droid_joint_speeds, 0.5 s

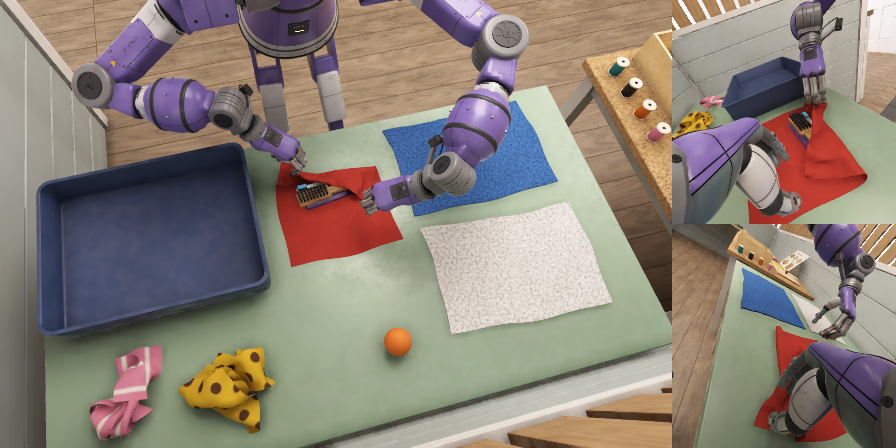R joints 50 64 -50 144 48 -56 13, 320 -100 46, 1 5 -100, 54 84 4, 35, tips 15 22 124, 21 72 126, 4 71 126, -12 72 121. L joints 110 39 -95 81 125 -66 -56, 491 95 79, -26 0 -97, 1 100 0, 45, tips 15 -17 124, 21 -77 125, 4 -77 125, -13 -78 122. Torso joints 404. Base. Camera 899 -129 1040, -36 10 -93, 25 97 1

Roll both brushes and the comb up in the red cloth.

[-0.08, -0.18, -0.11, -0.05, -0.40, -0.18, 0.28, 0.63, 0.000, 0.000, 0.000, 0.000, 0.000, 0.000, 0.000, 0.000, 0.000, 0.000, 0.000, 0.000, 0.00, 0.00, 0.00, 0.00, 0.00, 0.00, 0.00, 0.53, 0.000, 0.000, 0.000, 0.000, 0.000, 0.000, 0.000, 0.000, 0.000, 0.000, 0.000, 0.000, 0.001, 0.000, 0.000, 0.000]
